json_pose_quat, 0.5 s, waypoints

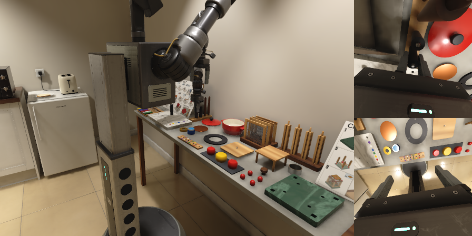R 382 -61 382, 0 0 -100, 0 -100 0, 110. L 641 232 84, 0 0 -100, -10 -100 0, 24. Base. Camera -449 -950 587, 57 75 -33, 80 -61 0
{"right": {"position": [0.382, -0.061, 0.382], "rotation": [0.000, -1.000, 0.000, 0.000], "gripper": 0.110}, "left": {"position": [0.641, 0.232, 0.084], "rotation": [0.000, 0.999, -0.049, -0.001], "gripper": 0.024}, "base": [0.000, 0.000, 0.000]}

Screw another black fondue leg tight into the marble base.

{"right": {"position": [0.382, -0.060, 0.382]}, "left": {"position": [0.618, 0.260, 0.172], "rotation": [0.000, 0.997, 0.083, 0.000], "gripper": 0.000}}
